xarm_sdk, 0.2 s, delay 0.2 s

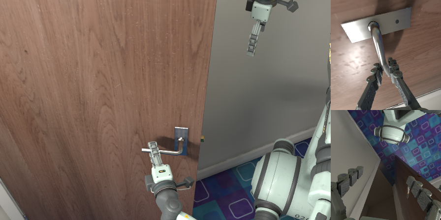R 406 -33 1223, 0 0 -100, 0 100 0, 116. L 608 323 1018, 57 -80 -17, -6 16 -99, 15. Camera 312 942 2020, 24 -59 -77, -93 -37 0
right.set_servo_cartesian([406.0, -32.7, 1223.5, 179.9, 0.0, 179.9])
right.set_gripper_position(850)
left.set_servo_cartesian([608.0, 323.2, 1018.1, -99.6, 2.4, -145.1])
left.set_gripper_position(108)

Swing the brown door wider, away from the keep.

right.set_servo_cartesian([406.2, -33.0, 1223.4, 179.9, 0.0, 179.9])
left.set_servo_cartesian([608.0, 329.0, 1017.1, -99.3, 3.5, -145.3])
left.set_gripper_position(0)
